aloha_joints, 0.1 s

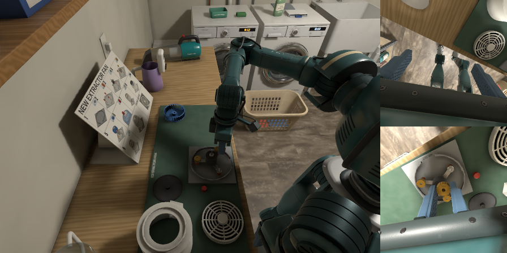R joints 88 56 -86 120 -90 93 -90, 392 -218 139, 0 0 -100, 45 89 0, 24. L joints 116 41 -99 100 -70 94 -122, 449 172 261, 0 0 -100, 0 -100 0, 110. Torso joints 461. Base. Camera 605 225 709, -17 -69 -70, -97 25 -2
[2.016, 0.708, -1.733, 1.737, -1.219, 1.645, -2.125, 1.00, 1.543, 0.985, -1.499, 2.089, -1.565, 1.619, -1.571, 0.22, 0.461, 0.000, 0.000, 0.000]

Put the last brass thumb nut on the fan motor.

[2.016, 0.708, -1.733, 1.738, -1.219, 1.644, -2.124, 1.00, 1.478, 0.934, -1.528, 2.063, -1.634, 1.561, -1.652, 0.14, 0.461, 0.000, 0.000, 0.000]
